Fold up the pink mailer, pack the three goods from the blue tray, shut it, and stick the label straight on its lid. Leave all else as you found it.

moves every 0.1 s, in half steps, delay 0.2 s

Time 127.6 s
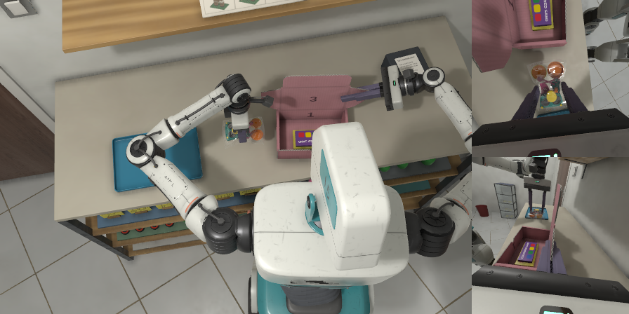C567 R564810429406534501501499600002e653783358 L488820406500600500504500400057e425768369

L607502506e579484547
L607502506e578472541
L606504508e585480536
L607506506
L605508504
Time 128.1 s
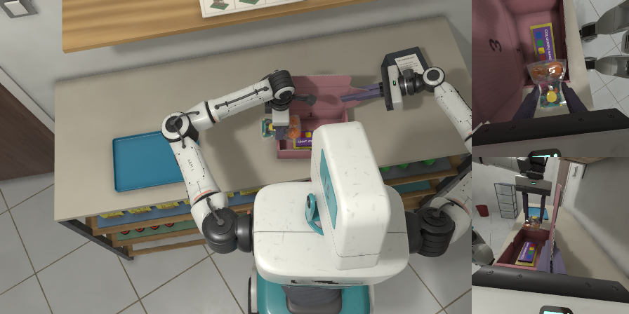C567 R564810429406534501501499600002e653783358 L517821408499600500499500400057e448766384

L597514502
L561524501
L520534500
L500542502
L498546502
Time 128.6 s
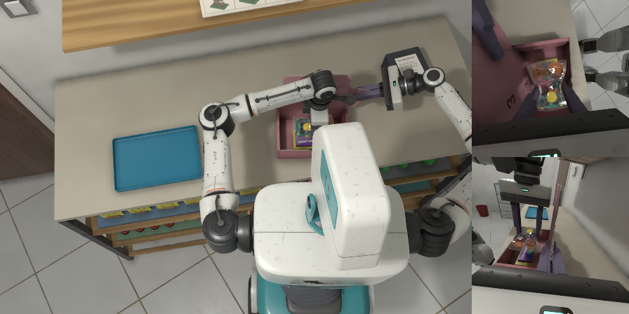C567 R564810429406534501501499600002e653783358 L543824409499600500499500400057e471766389

L500546500
L498544500
L498536500
L500524500500500498537
L500512500
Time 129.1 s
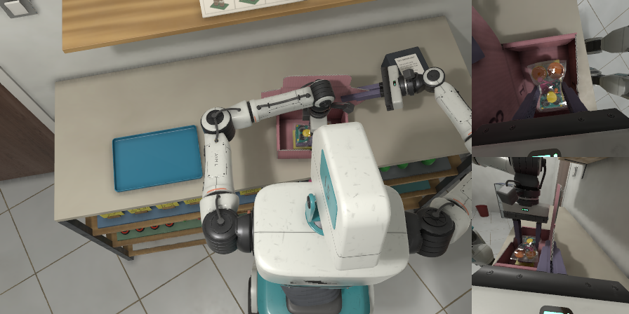C567 R564810429406534501501500600002e653783358 L543837409500600500499500400057e471773388

hold
hold
hold
hold
hold
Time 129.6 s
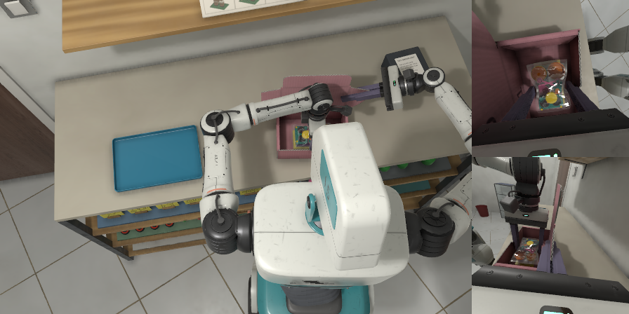C567 R564810429406534501501500600002e653783358 L542840409500600500499500400093e470775388

hold
hold
hold
L500450500e499466506
L496404499500500498460
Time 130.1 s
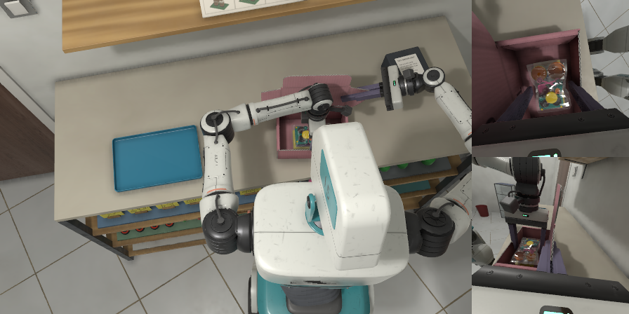C567 R564810429406534501501499600002e653783358 L542840409500600500499500400094e470775388

L476404498501500486460
L449428492499500473460
L424446492499500461500
L410458489499500451472
R499500504 L405464488498500447500
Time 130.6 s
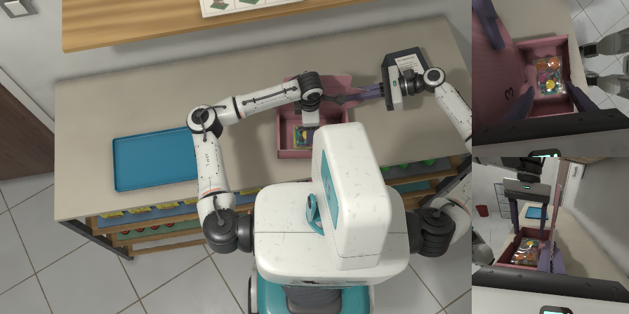C567 R564810429406534501501500600002e653783358 L537821408511599501500501400073e459767387

R501500506498498500500 L405466494498500447500
L408476511498502445500
R502500502 L411486528499502443500
L411494540499500441500
L415496549501500441500
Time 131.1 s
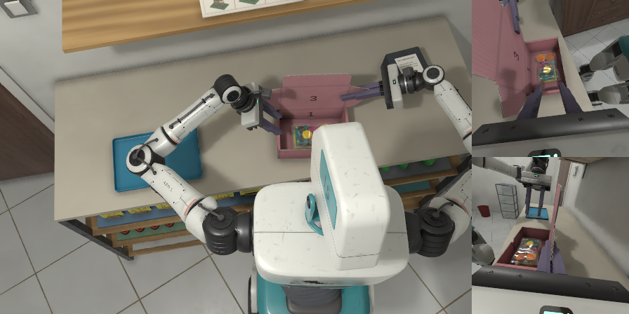C567 R564810430406534500500500600002e652783359 L512811408557582500499500400045e419776361

L433496565501500449500e503528486
L455498579502500458500e529532530
L482500594500500467500e557532566
L505502603500500478500
L528500587500500490500
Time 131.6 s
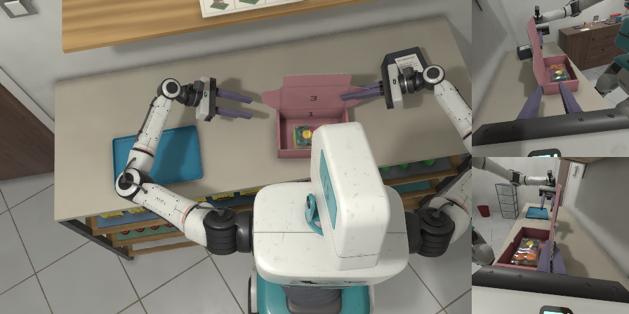C567 R564810430406534500500500600002e652783359 L492810424590544500500500400045e414784351

L547500562
L562500528
L566500496
L552500463
L533500441e458512455
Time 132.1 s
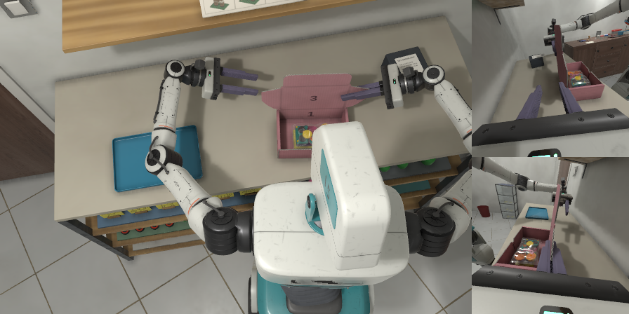C567 R564810430406534500500500600002e652783359 L500810443594534500500500400045e431787368

L534500439e461508458
L548500448e479508472
L561500467e500512492
L566500486e515512509
L558500505e524508523
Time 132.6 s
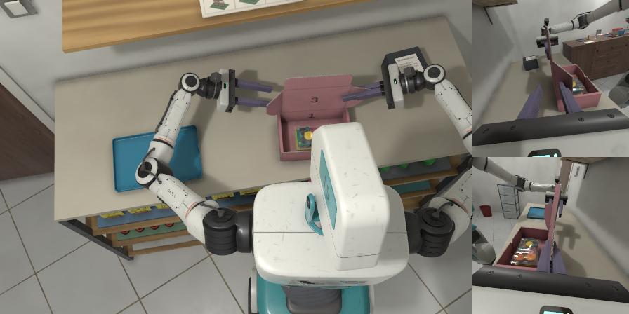C567 R565810430406534499499500600002e652783360 L511810430594535500500500400045e423791359

L550498518500500498460e529504528
L540498514500500498460
L528498501500500500460
L515500497502500500470
hold
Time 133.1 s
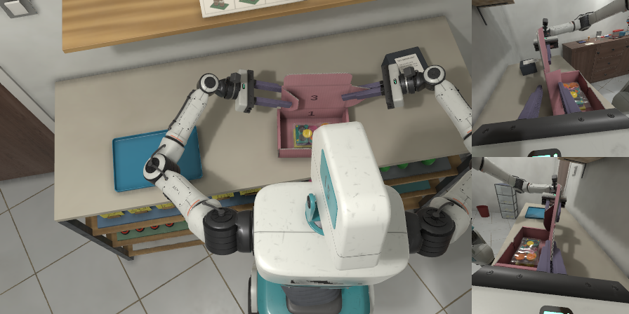C567 R565810431406534501501500600002e652783359 L525810430594534499499500400030e429793363

L504500503500498500500
L504500503
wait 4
R494500499500500500540
R494500499500500500540
R494500499500500500540
R494500497500500500540
R494500497500500500540
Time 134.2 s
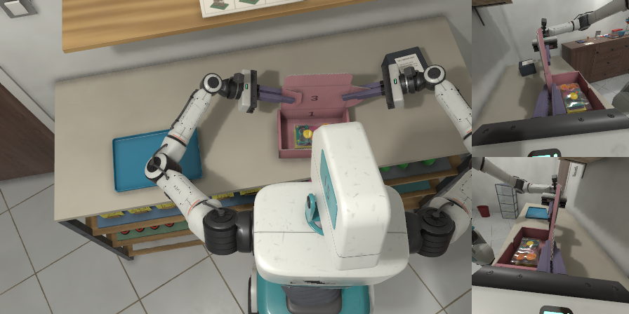C567 R565810431406534500501500600002e652783359 L527810430594534499498500400007e429793364

R500500500500500500526
R502500502
hold
R515500497
R547500489
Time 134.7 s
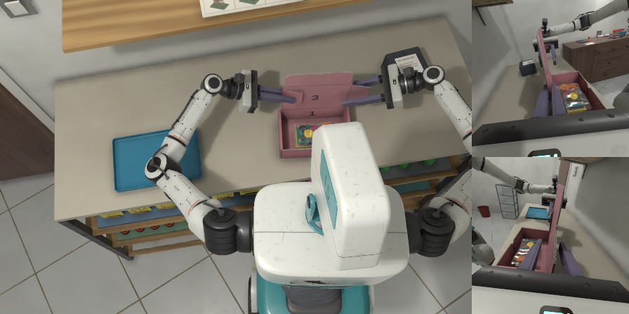C567 R564810430406534500500500600045e652783359 L527810430594534499499500400007e429793363

R574500484
R581500483
R558500472
R516500456e532486459
R482500446
